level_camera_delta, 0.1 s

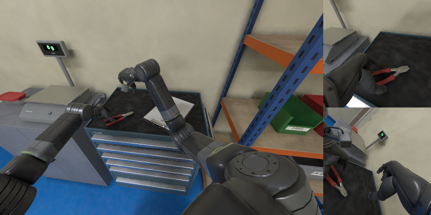R -173 316 561, -16 89 43, -79 -38 49, 45, tips 15 5 125, 15 88 126, 6 43 74, -10 40 66, -22 39 60. L -287 483 520, 43 86 28, 54 0 -84, 50, tips 15 -3 124, 16 -91 126, 6 -43 75, -10 -40 66, -21 -39 60. Camera 523, 0 63 78, 100 0 0

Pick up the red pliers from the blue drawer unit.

R500499499498501503500t500500500i500500500m500500500r500500500l500500500 L501511499500500500499t500500501i500500500m500500500r500500500l500500500
